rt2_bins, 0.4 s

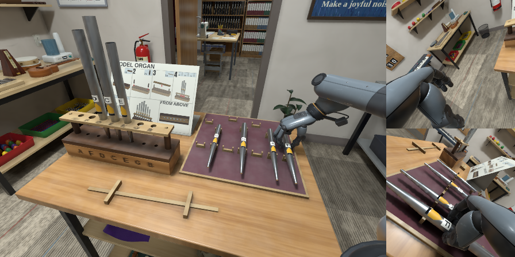R 489 -597 42, -1 -1 -100, 64 77 -1, 21, tips 17 29 124, 25 66 124, 6 66 125, -13 40 67. L 458 442 288, 1 0 -100, -95 -31 -1, 68, tips 17 -4 124, 27 -89 125, 6 -89 125, -13 -40 66. Base. Head -25 33. Camera 131 -38 475, 76 -36 -54, -43 -90 0

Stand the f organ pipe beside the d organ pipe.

0 128 128 129 128 128 128 244 130 142 122 128 121 126 128 121 125 128 128 125 128 128 128 128 128 128 75 128 128 128 128 128 128 128 128 128 128 128 128 128 128 128 128 128
